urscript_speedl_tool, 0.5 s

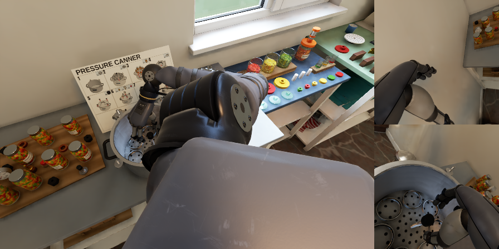R -152 583 372, 3 100 -2, -57 0 -82, 56, tips 15 12 125, 23 82 126, 6 83 125, -10 41 66, -22 39 60. L -424 245 -274, 0 100 0, 88 0 -47, 96, tips 15 12 123, 21 -106 124, 4 -106 125, -13 -107 122, -28 -104 102. Base. Head -78 55. Camera 725, 0 82 57, 100 0 0

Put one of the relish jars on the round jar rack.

speedl(in_tool([-0.160, 0.150, -0.066, -0.01, -0.02, -0.02]), a=5) # right
rq_move(100) # right
set_thumb([0.000, 0.000, 0.000]) # right
set_index([0.000, 0.000, 0.000]) # right
set_middle([0.000, 0.000, 0.000]) # right
set_ring([0.000, 0.000, 0.000]) # right
set_little([0.000, 0.000, 0.000]) # right
speedl(in_tool([0.000, 0.000, 0.000, 0.00, 0.00, 0.00]), a=5) # left
rq_move(0) # left
set_thumb([0.000, 0.000, 0.000]) # left
set_index([0.000, 0.000, 0.000]) # left
set_middle([0.000, 0.000, 0.000]) # left
set_ring([0.000, 0.000, 0.000]) # left
set_little([0.000, 0.000, 0.000]) # left
set_base([0.000, 0.000, 0.000])
set_head([0.00, 0.00])
